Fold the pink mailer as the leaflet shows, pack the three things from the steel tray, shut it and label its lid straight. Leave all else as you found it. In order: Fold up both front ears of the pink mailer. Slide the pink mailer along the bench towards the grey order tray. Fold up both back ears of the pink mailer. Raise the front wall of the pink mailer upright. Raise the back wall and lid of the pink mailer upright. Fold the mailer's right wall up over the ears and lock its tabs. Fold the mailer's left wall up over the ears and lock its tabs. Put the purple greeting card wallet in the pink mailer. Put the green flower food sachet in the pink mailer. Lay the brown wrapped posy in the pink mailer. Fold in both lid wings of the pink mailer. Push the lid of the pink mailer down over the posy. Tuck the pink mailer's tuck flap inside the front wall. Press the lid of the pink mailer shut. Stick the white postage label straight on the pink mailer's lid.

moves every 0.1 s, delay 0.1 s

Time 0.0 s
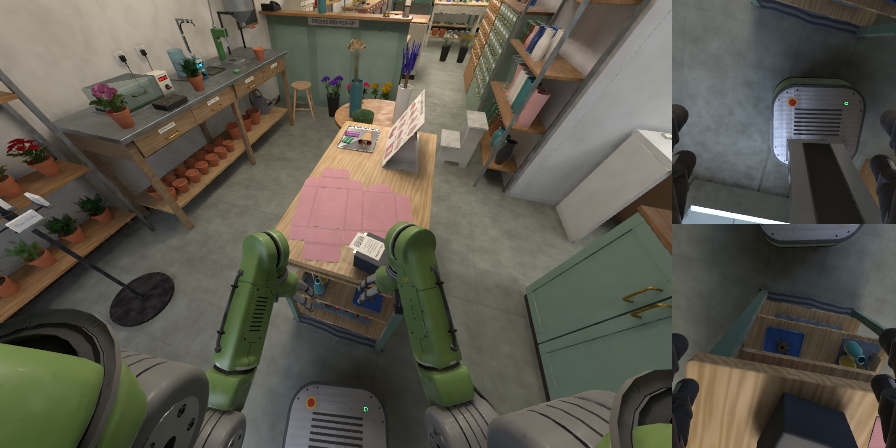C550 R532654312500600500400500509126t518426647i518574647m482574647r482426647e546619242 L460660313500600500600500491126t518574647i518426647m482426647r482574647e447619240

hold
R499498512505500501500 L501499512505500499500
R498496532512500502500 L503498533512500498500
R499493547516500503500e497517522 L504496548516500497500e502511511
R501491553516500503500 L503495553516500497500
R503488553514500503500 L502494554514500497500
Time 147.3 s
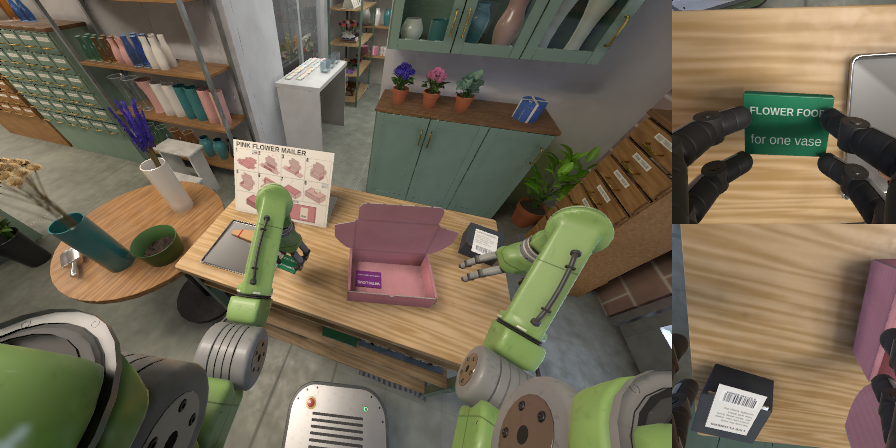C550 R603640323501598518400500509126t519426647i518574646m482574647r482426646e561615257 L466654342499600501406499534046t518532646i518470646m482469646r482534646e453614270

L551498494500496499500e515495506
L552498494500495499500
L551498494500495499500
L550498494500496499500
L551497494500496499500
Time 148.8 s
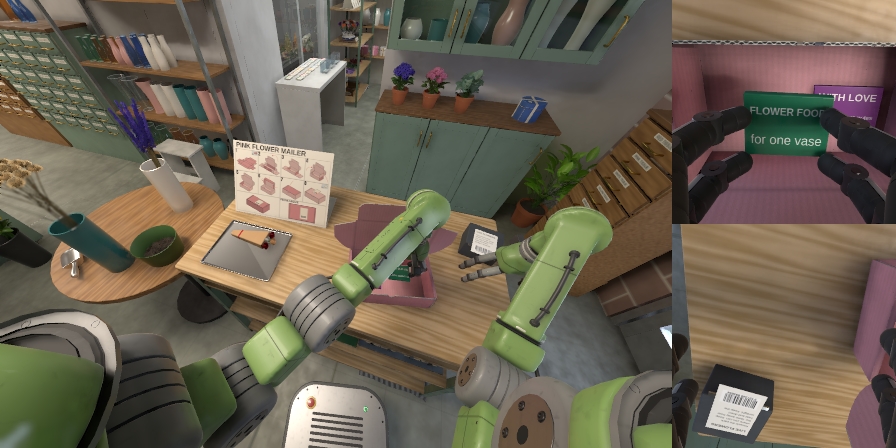C550 R603641323501598518400500509126t519426647i518574646m482574647r482426646e560615257 L548652334499600499400499509046t518532646i518470646m482469646r482534646e491599284

L498499499
hold
L498499500501500499500
hold
L500507503
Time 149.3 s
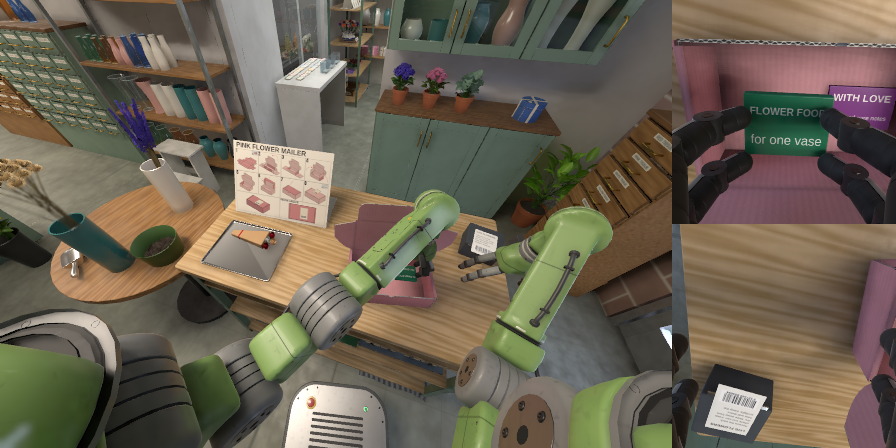C550 R603641323501598518400500509126t519426647i518574646m482574647r482426646e561615257 L549652334500600500400500509046t518532646i518470646m482469646r482534646e491599284

L499520508
L498531509
L498536506
L498535502
L498533499
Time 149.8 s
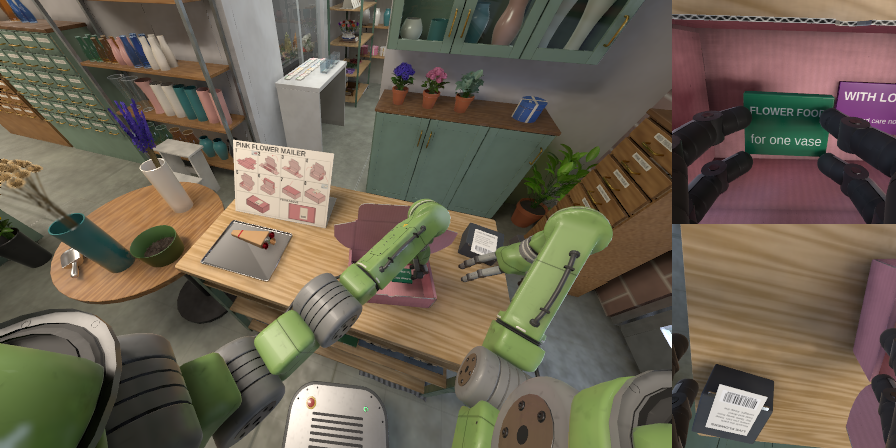C550 R603641323501598518400500509126t519426647i518574646m482574647r482426646e561615257 L549666337500600500400500509046t518532646i518470646m482469646r482534646e492606285

L499528498
L499521498
L499512499e501508501
Le501505501
L499500500
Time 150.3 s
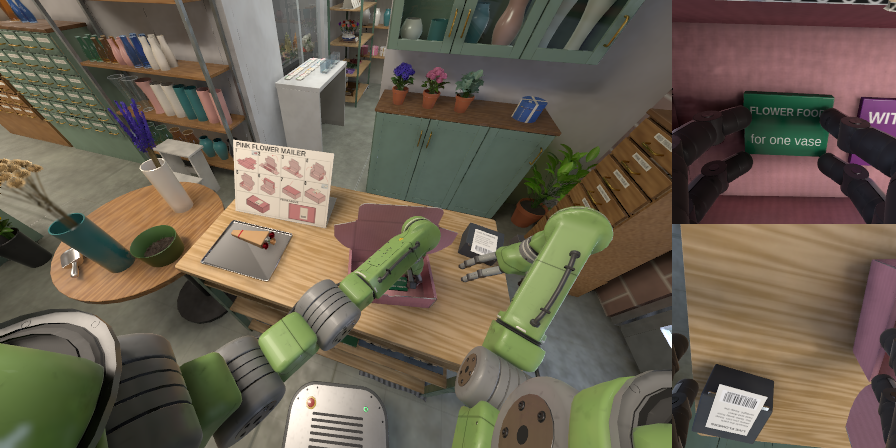C550 R603640323501598518400500509126t519426647i518574646m482574647r482426646e561615257 L549678337500600500400500509046t518532646i518470646m482469646r482534646e491610285

hold
hold
hold
hold
L498499498
hold
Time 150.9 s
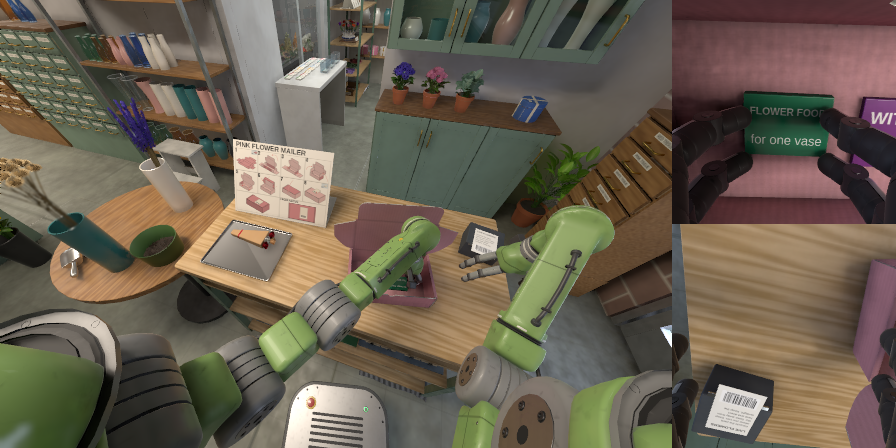C550 R603640323501598518400500509126t519426647i518574646m482574647r482426646e561615257 L549677337500600500400500509046t518532646i518470646m482469646r482534646e491610285

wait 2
Lt500499500i500503499m500504499r500494499
Lt500506500i500495500m500495500r500502500
Lt500514501i500485501m500486501r500511501
Lt500515501i500482501m500483501r500514501
Lt500510500m500487500r500512500
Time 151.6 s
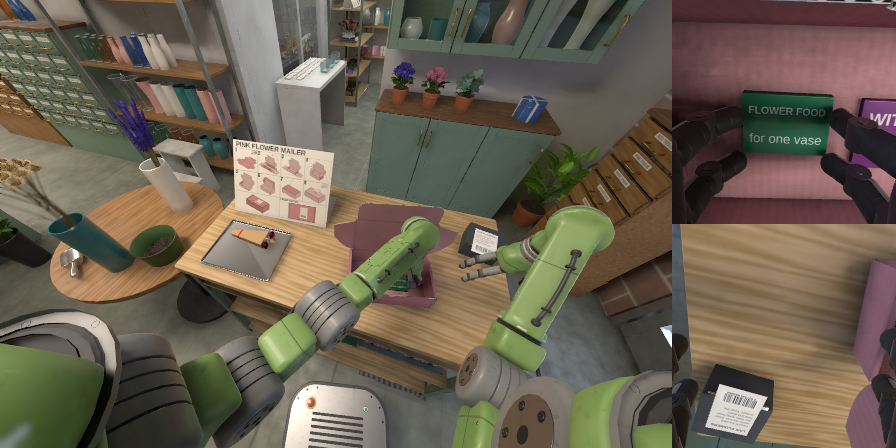C550 R603640323501598518400500509126t519426647i518574646m482574647r482426646e561615257 L549677337500600500400500509070t518544647i518458647m482458647r482542647e491610285

hold
hold
hold
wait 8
L499481499
L499463499
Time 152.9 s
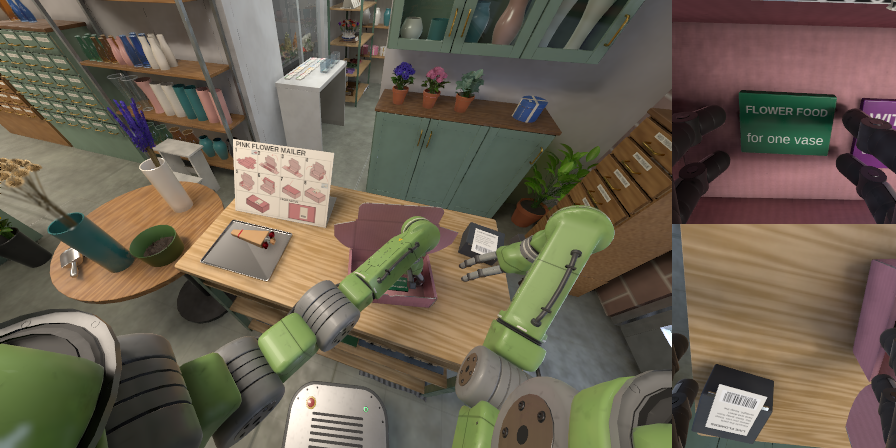C550 R603640323501598518400500509126t519426647i518574646m482574647r482426646e561615257 L549677337500600500400500509080t518548647i518452647m482452647r482548647e491609285

L499456498
L497458495
L493461489499499500500
L487467485499497500500
L472480495500492501500
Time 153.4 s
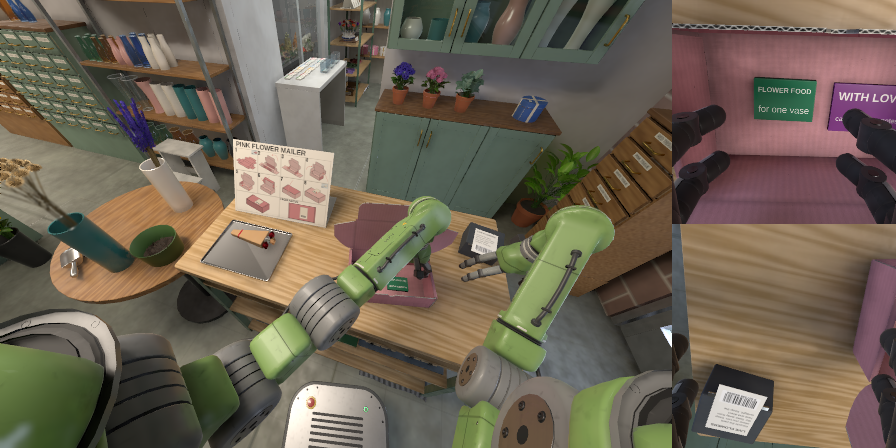C550 R603640323501598518400500509126t519426647i518574646m482574647r482426646e561615257 L547655334501600501400501508080t518548647i518452647m482452647r482548647e488601282

Re501499501 L458493509500488501500e477504498
L451500517499485500500e475506502
L449501520499484500500e475504503
L449501520499485500500e477503502
L449501519500485501500e478504502
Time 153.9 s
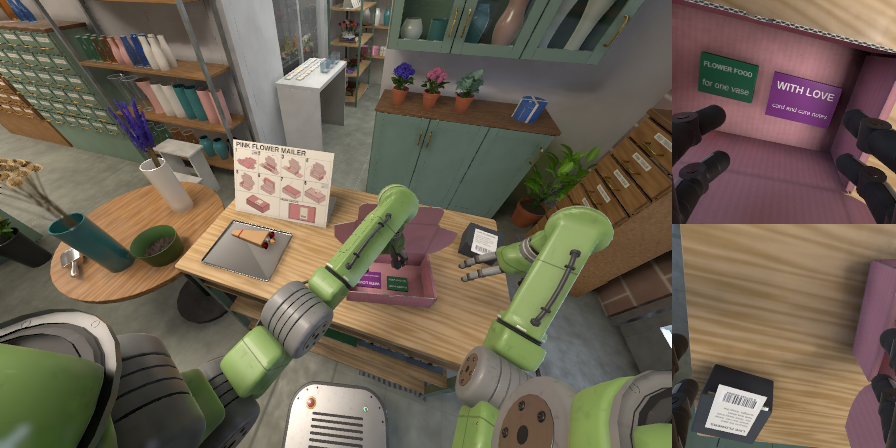C550 R603641323501598518400500509126t519426647i518574646m482574647r482426646e561615257 L524652341501600500401501483080t518548647i518452647m482452647r482548647e475604281

L450501519500485501500
L450501519500485501500
L449501519500485501500
L449501519500485500500
L450500520500485500500
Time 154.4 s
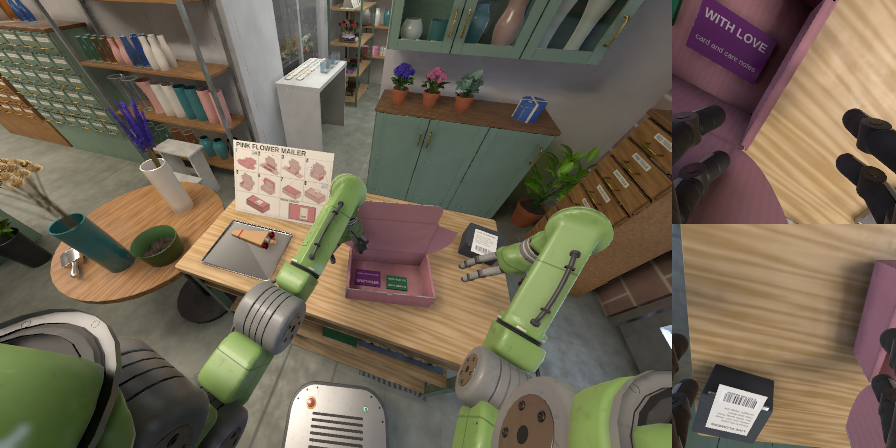C550 R603641323501598518400500509126t519426647i518574646m482574647r482426646e561615257 L497653352500600500410500456080t518548647i518452647m482452647r482548647e464605283

L450501520500485501500
L450501519501485501500
L450500519501485501500
L450500519500485501500
Re500499501 L450501519500485500500e484501516
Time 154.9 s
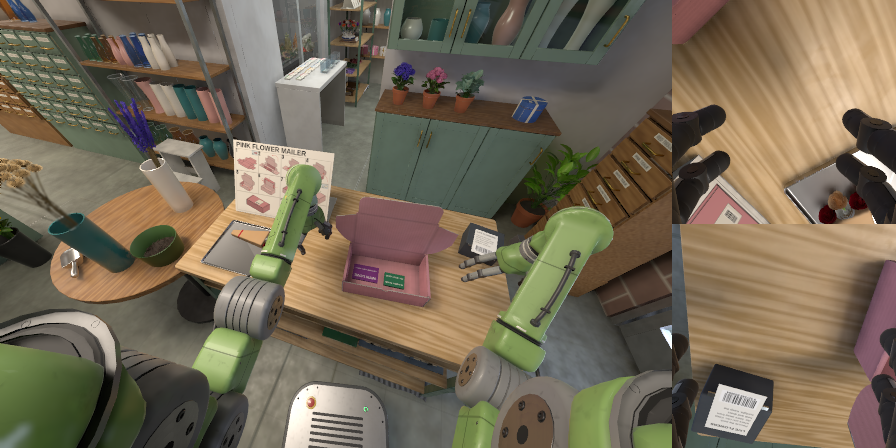C550 R603641323501598518400500509126t519426647i518574646m482574647r482426646e561615257 L470654363500600500426500432080t518548647i518452647m482452647r482548647e455603289

L450501519501485500500
L450500519501485501500
L451499519501485501500
L450500519501485500500
L450501519501485500500
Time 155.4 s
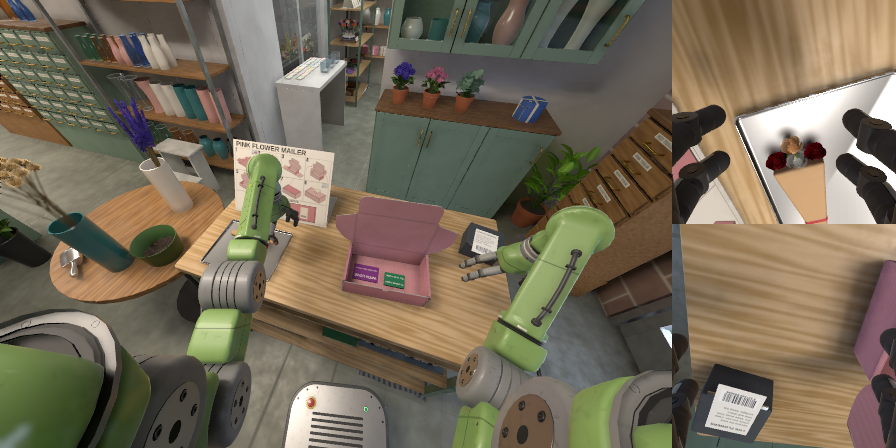C550 R603640323501598518400500509126t519426647i518574646m482574647r482426646e561614257 L443654374500600500449500414080t518548647i518452647m482452647r482548647e445601298

L451501519501485501500
L450500520500485501500
L454500518500486501500
L472499511501492501500
L491499503
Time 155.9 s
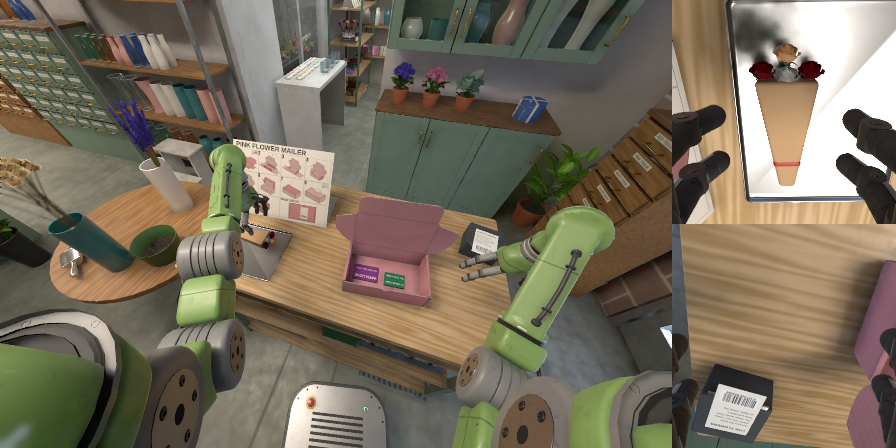C550 R603640323501598518400500509126t519426647i518574646m482574647r482426646e561614256 L417655384500600499473499404080t518548647i518452647m482452647r482548647e434595309

hold
L502499498501500500500
hold
L500502499t500498500i500502500m500502500r500498500
L499515498t500495500i500505500m500506500r500495500
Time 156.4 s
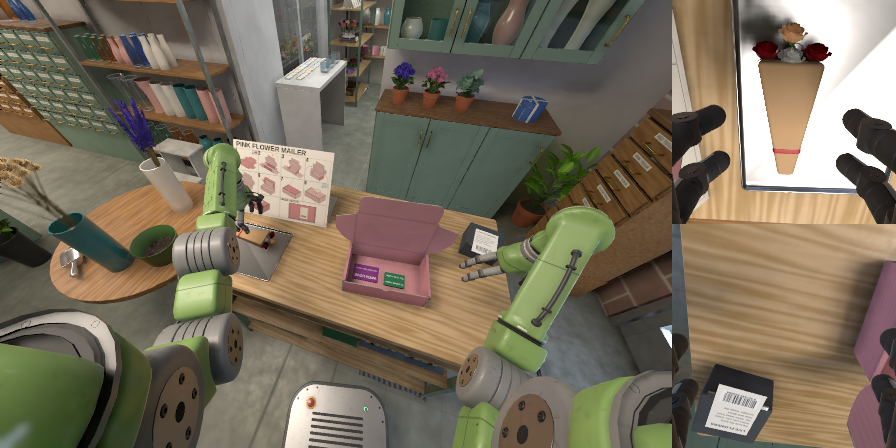C550 R603640323501598518400500509126t519426647i518574646m482574647r482426646e561614257 L417655384500600500474500403080t518548647i518452647m482452647r482548647e433596309

L498530496500501500500t500499500i500502500m500502500r500498500
L497536495t500496500i500505500m500506500r500494500
L497534495t500501500i500499500m500499500r500501500
L498526496
L500520497m500497500
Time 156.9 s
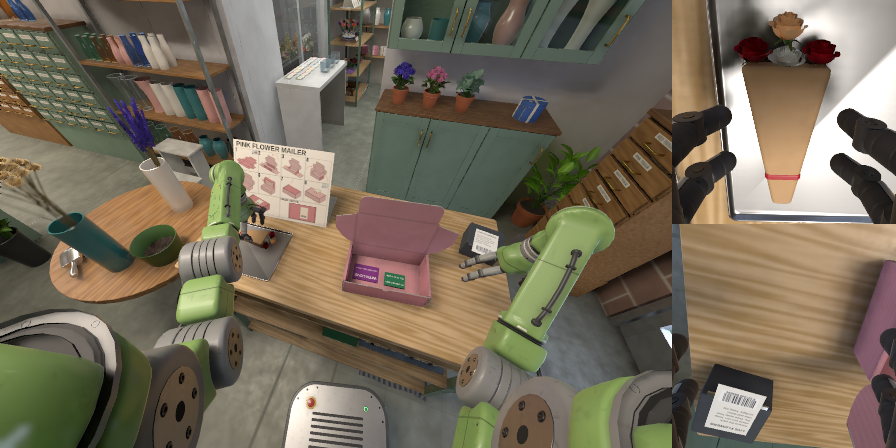C550 R603640323501598518400500509126t519426647i518574646m482574647r482426646e561614256 L415671383500600500473500404073t518544647i518456647m482456647r482544647e433604308

L500515498
L500513499t500501500
L500507499
hold
hold
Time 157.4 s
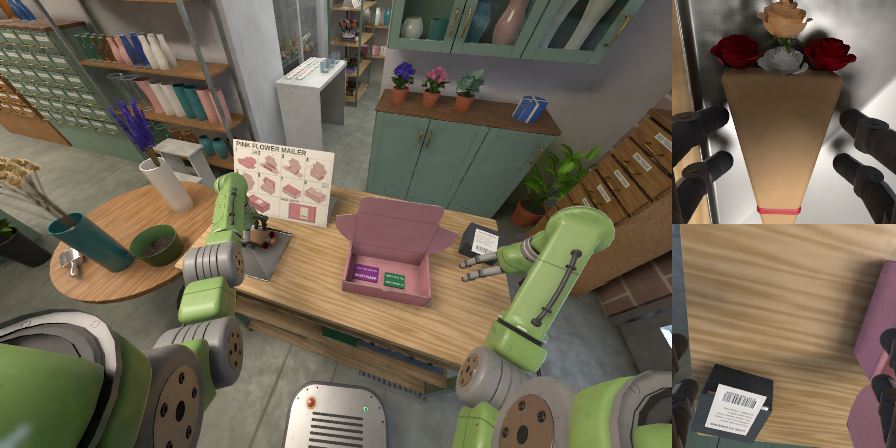C550 R603640323501598518400500509126t519426647i518574646m482574647r482426646e561614256 L415678382500600500473500404076t518546647i518454647m482454647r482546647e433606307

hold
L500499499500501500500
Lt500495500i500505500m500505500r500495500
hold
Lt500495500m500505500r500495500
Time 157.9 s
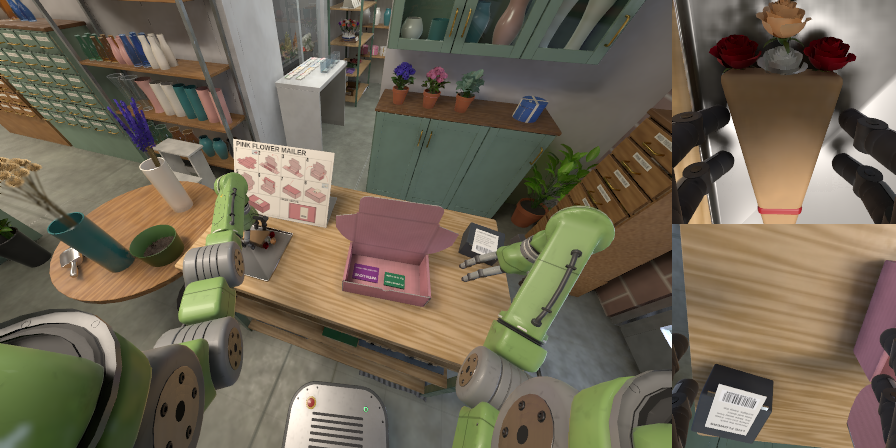C550 R603640323501598518400500509126t519426647i518574646m482574647r482426646e561614257 L415678383500600500472500404069t518542647i518457647m482457647r482543647e433606308

Lt500495500i500505500m500505500r500495500
Lt500495500i500505500m500505500r500495500
Lt500495500i500505500m500505500r500495500
Lt500495500i500505500m500505500r500495500
Lt500501500i500500499m500505500r500495500
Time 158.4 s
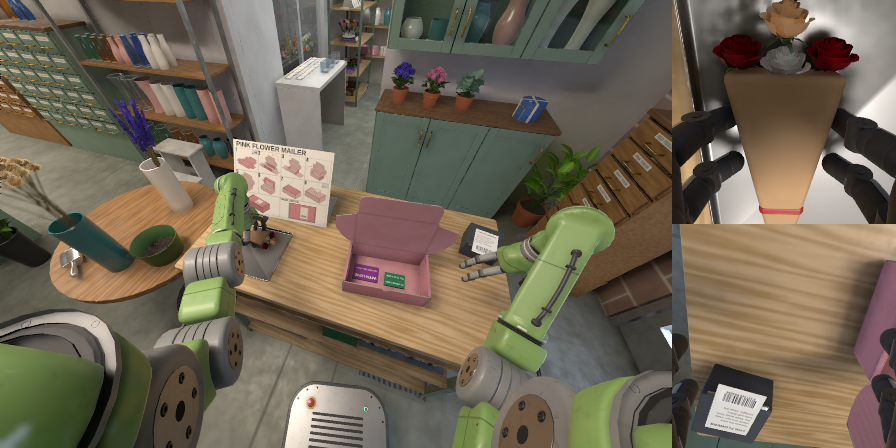C550 R603640323501598518400500509126t519426647i518574646m482574647r482426646e561614257 L415678383500600500472500404059t518537647i518462647m482464647r482536647e433606308

Lt500501500m500505500r500495500
Lm500505500r500495500
Lm500505500r500495500
Lm500501500r500499500
Lt500496500i500506500m500506499r500494499
Lt500493499i500510500m500509498r500491498
hold
Li500508499r500491498
hold
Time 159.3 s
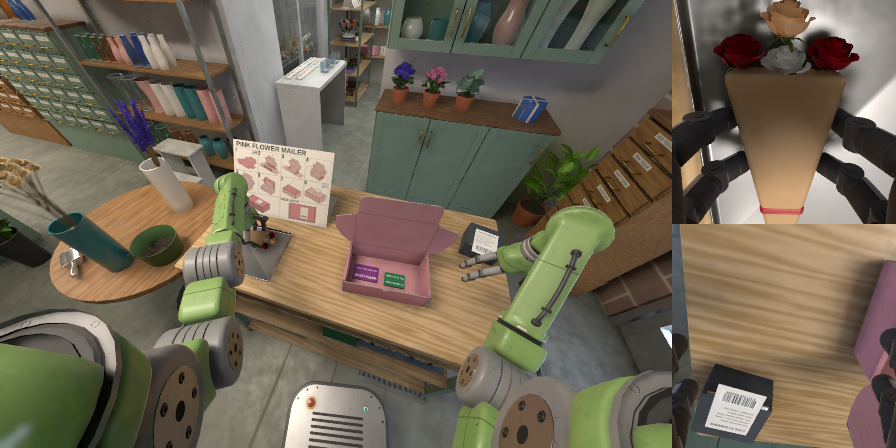C550 R603640323501598518400500509126t519426647i518574646m482574647r482426646e561614257 L415678383500600500472500404057t518536647i518463646m482469646r482530647e433606308

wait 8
L501499499
hold
L501499499
hold
hold
L501493498
L500486498
L500477498e501494500
L500470496e501493498
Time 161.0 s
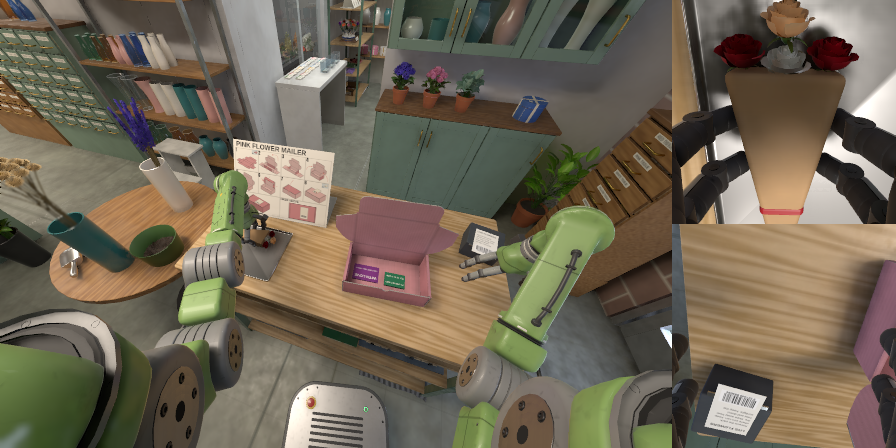C550 R603640323501598518400500509126t519426647i518574646m482574647r482426646e561614256 L416675382500600500472500404057t518536647i518463646m482469646r482530647e433605307

Re502503503 L501467487
L502469476
L506475465
L512479460
L523484464499499500500
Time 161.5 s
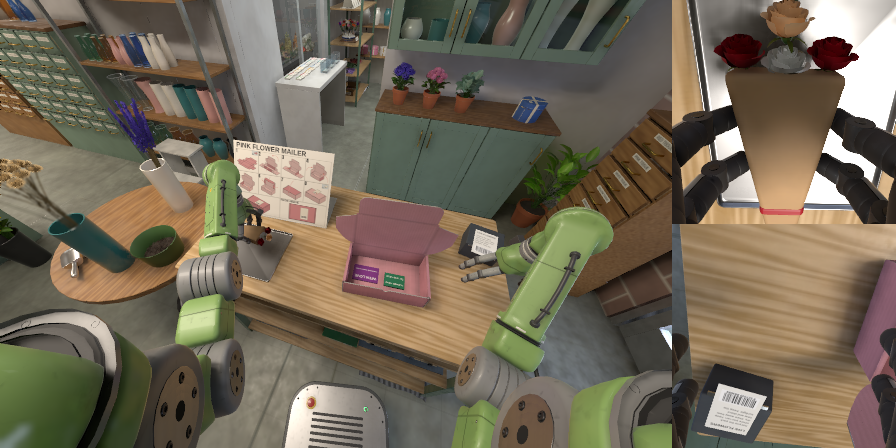C550 R603641322501598518400500509126t519426647i518574646m482574647r482426646e561616257 L418659371500600501472501404057t518536647i518463646m482469646r482530647e437605294

L534489472499498500500
L543494480
L549496484499498499500e518506486
L551496485
L551496485499498499500
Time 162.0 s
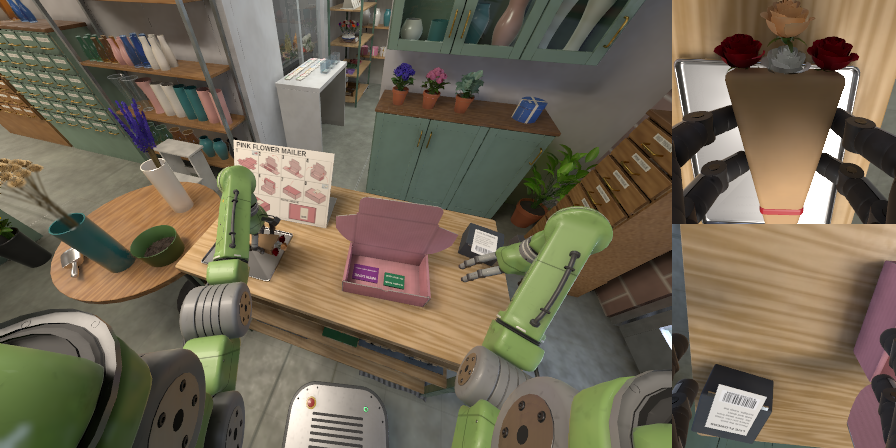C550 R603640323501598517400500509126t519426647i518574646m482574647r482426646e561615257 L439653359500600501475501403057t518536647i518463646m482469646r482530647e446606282

L551495484
L551497484499498500500
L552497484
L552497485499498499500
L551497487
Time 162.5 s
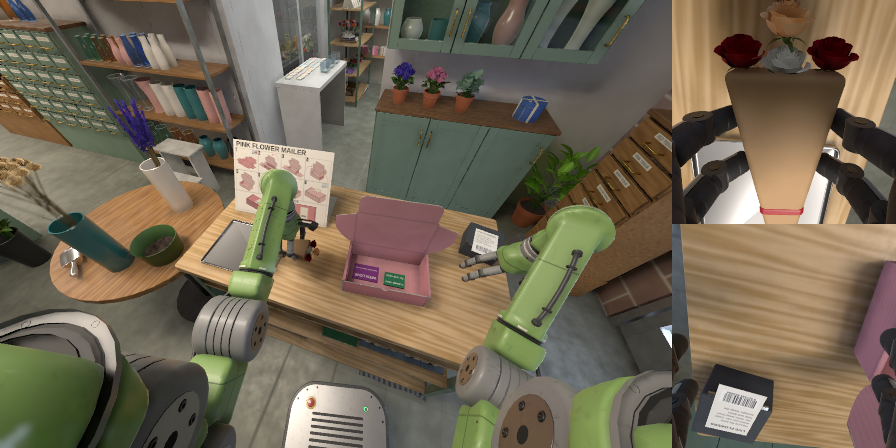C550 R603640323501598518400500509126t519426647i518574646m482574647r482426646e561615258 L466651352499600501478500402057t518536647i518463646m482469646r482530647e454605277

L551498488500499499500
L552499489
L551499489
L551499490
L552500490
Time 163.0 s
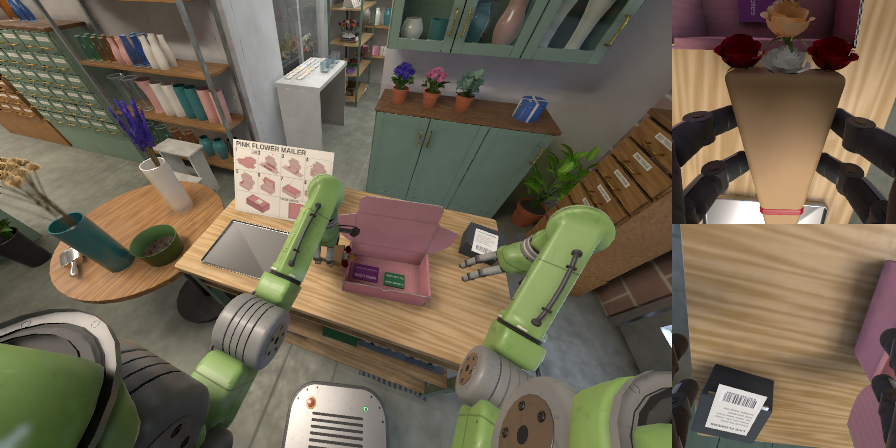C550 R603640323501598518400500509126t519426647i518574646m482574647r482426646e561615257 L495651346499600500479500402057t518536647i518463646m482469646r482530647e464603277

L551500490
L551499491
L551499491
L551500490
L550500490
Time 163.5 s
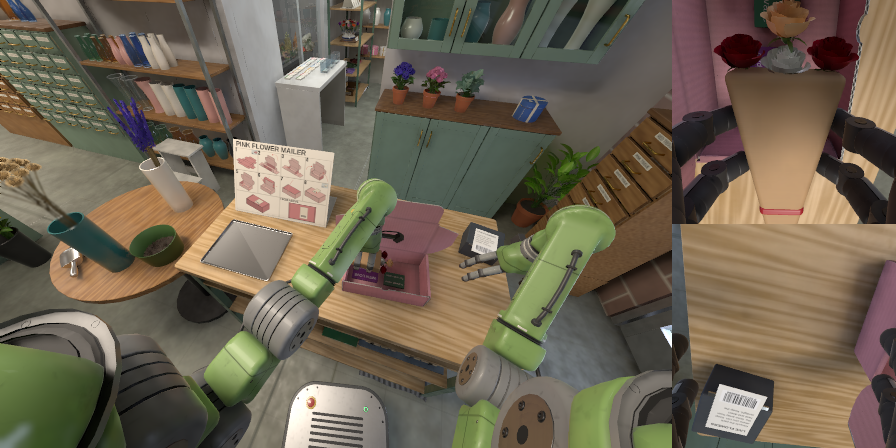C550 R603640323501598518400500509126t519426647i518574646m482574647r482426646e561615257 L523651341499600500480500402057t518536647i518463646m482469646r482530647e477599282

L547499491
L528498494
L508499498
L498499500
hold
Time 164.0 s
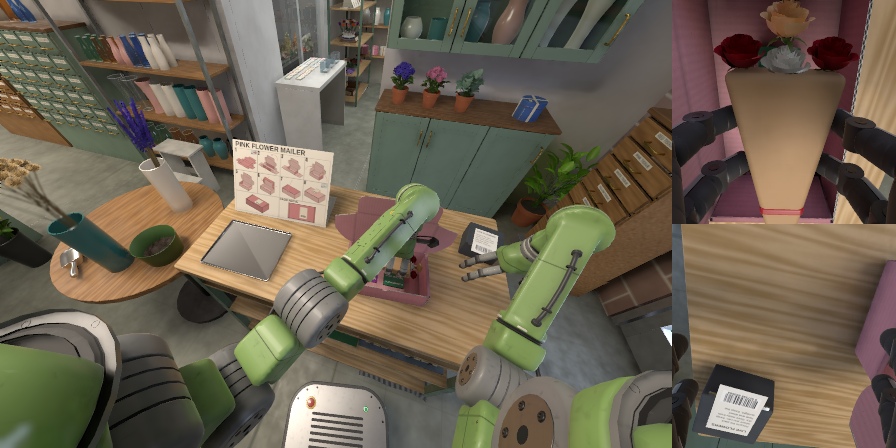C550 R602640323501598518400500509126t519426647i518574646m482574647r482426646e560615257 L539651338499600500479500402057t518536647i518463646m482469646r482530647e485596283

hold
hold
hold
L499500500
hold
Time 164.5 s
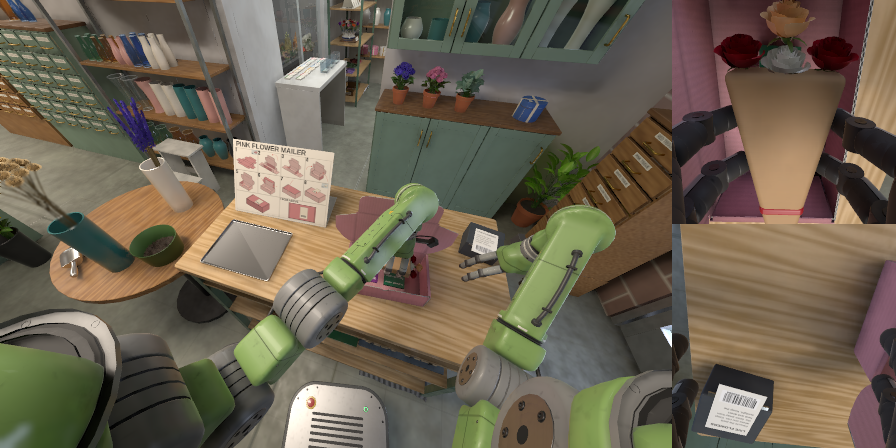C550 R603640323501598518400500509126t519426647i518574646m482574647r482426646e561615257 L539651338500600500479500402057t518536647i518463646m482469646r482530647e485596284

hold
hold
L499512506
L501525511
L501533509
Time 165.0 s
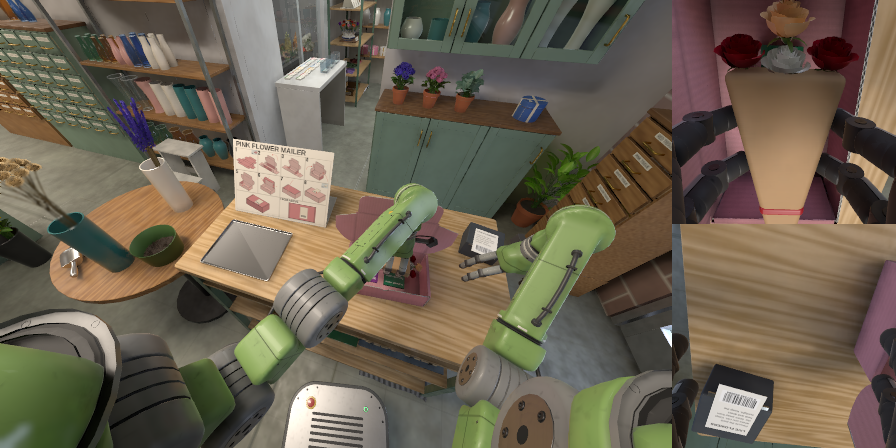C550 R603640323501598518400500509126t519426647i518574646m482574647r482426646e561615258 L539655341500600500479500402057t518536647i518463646m482469646r482530647e486598286

L501534505
L499534501
L499529499
L498523499
L499516499
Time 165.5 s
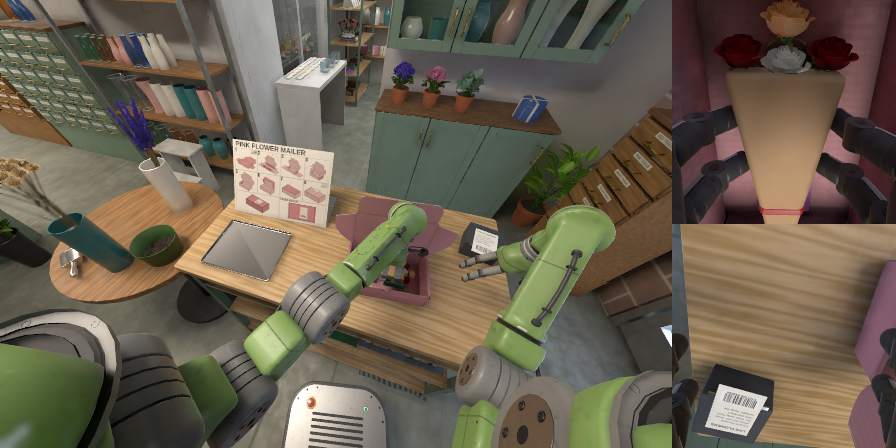C550 R603640323501598518400500509126t519426647i518574646m482574647r482426646e561615257 L540673343500600500479500402057t518536647i518463646m482469646r482530647e486606287

L499508499
hold
hold
Lt500496499i500506499m500506499r500494499
Lt500499500i500502500m500502500r500498500
Lt500501500i500499500m500499500r500501500
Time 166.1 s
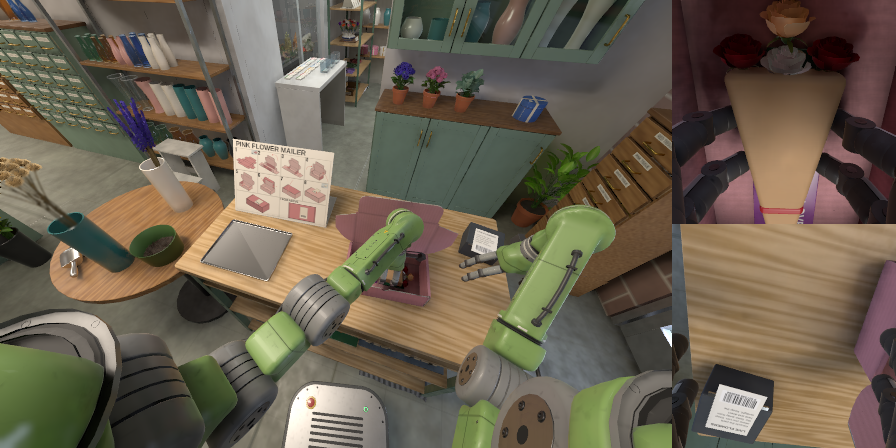C550 R603640323501598518400500509126t519426647i518574646m482574647r482426646e561615257 L540676343500600500479500402057t518536646i518463646m482469647r482530647e486607287

Lt500501500i500499500m500499500r500501500
Lt500502500i500498500m500498500r500502500
Lt500502500i500498500m500498500r500502500
Lt500505500i500495500m500493500r500507500
Lt500506500i500493500m500490500r500511500
Lt500504500i500496500m500491500
Li500499500
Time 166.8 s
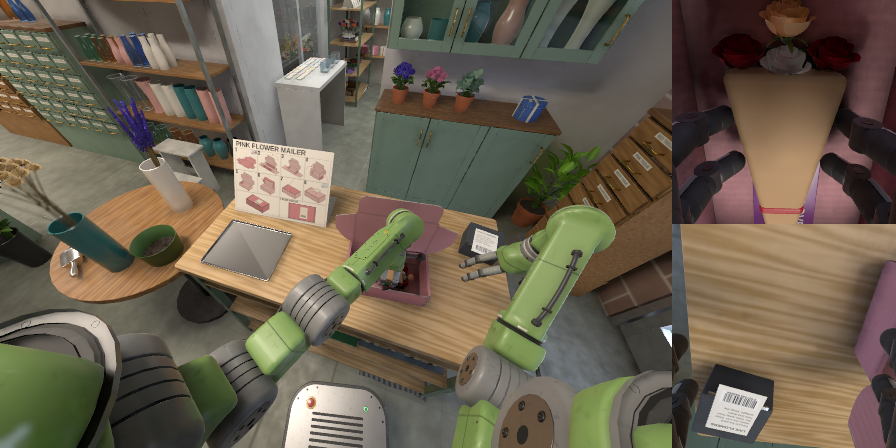C550 R603640323501598518400500509126t519426647i518574646m482574647r482426646e561615257 L540676343500600500479500402071t518543647i518456646m482460647r482540647e486607287

hold
hold
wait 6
L499481499e500500501
L499463499e500493500
L498456496e500486500
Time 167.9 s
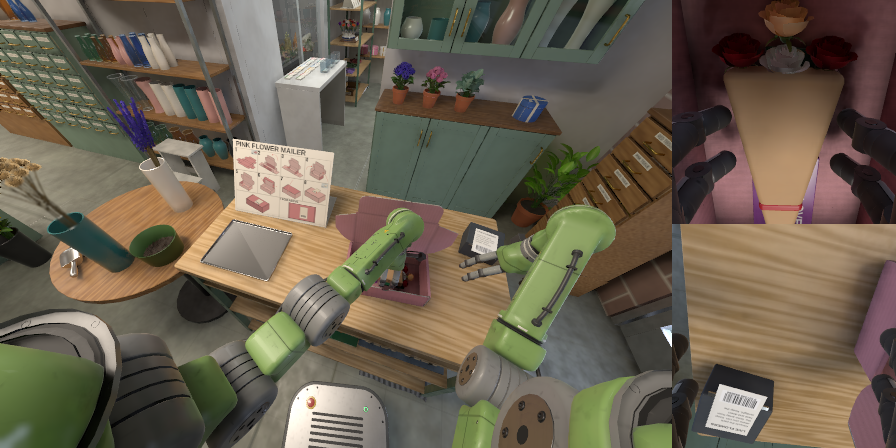C550 R603640323501598518400500509126t519426647i518574646m482574647r482426646e561614257 L540670343500600501479501402072t518544647i518456646m482456647r482543647e486605286

L497457493
L489463488500501500500
L479471484499504500500
L464483492499507501500
L451493503500510501500
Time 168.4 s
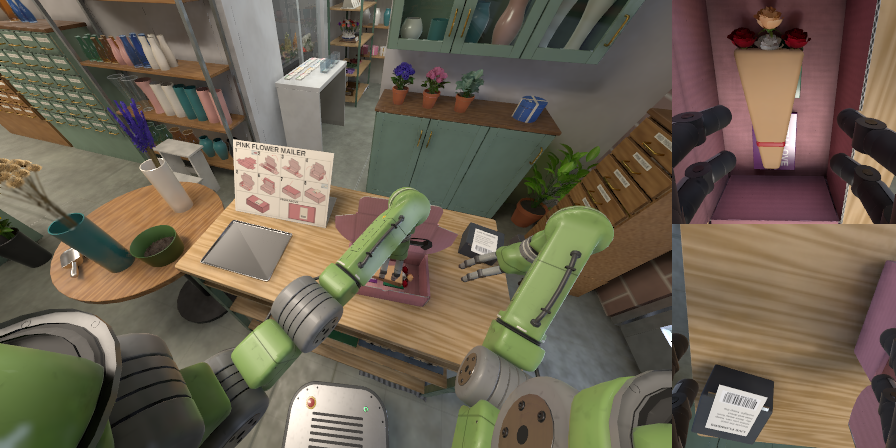C550 R603641323501598518400499509126t519426647i518574646m482574647r482426646e561615257 L533652338501600501475501403072t518544647i518456646m482456647r482543647e479601281

L445499508499512500500
L444500509499512500500e474511495
L445500509500512501500
L445499508500513501500
L445498508500513501500
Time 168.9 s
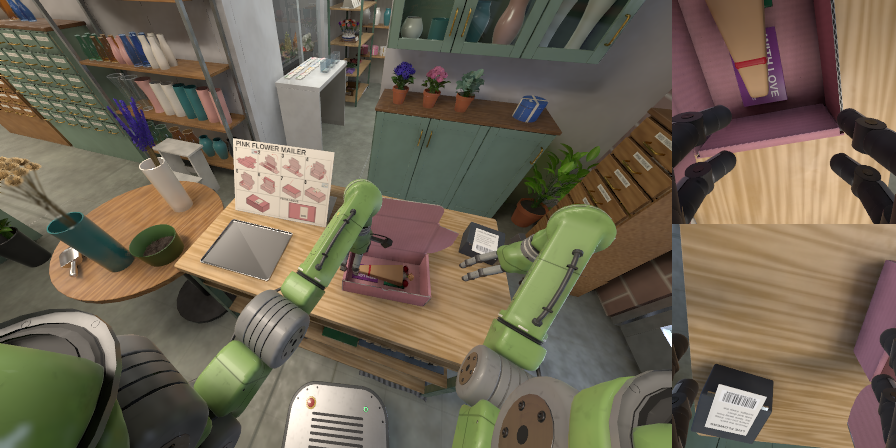C550 R603639323501598518400500509126t519426647i518574646m482574647r482426646e561614257 L505650342501600501455501411072t518544647i518456646m482456647r482543647e465605277

L445500508500512501500
L445500508500512501500
L445500509500512501500
L446499509500512501500
L446499508500512501500
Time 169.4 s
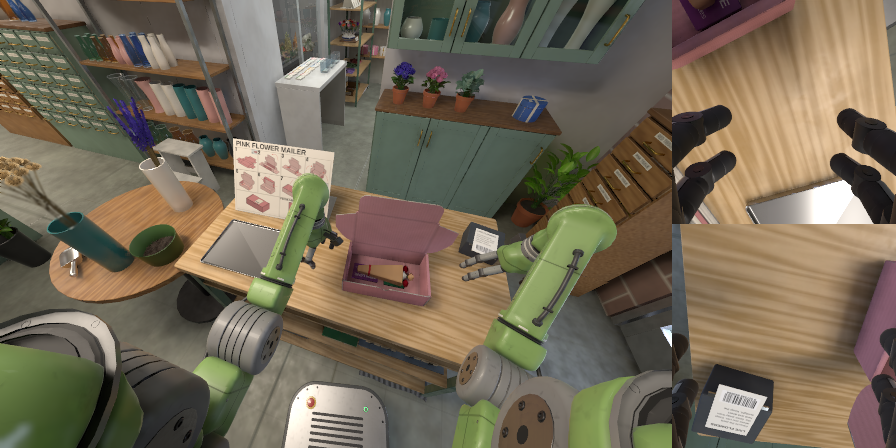C550 R603640323501598518400500509126t519426647i518574646m482574647r482426646e561615258 L476650348501600501435501424072t518544646i518456646m482456647r482543647e455608275

L446499508500512501500
L450500507500511501500
L469499504500506501500
L489499501500502501500
hold
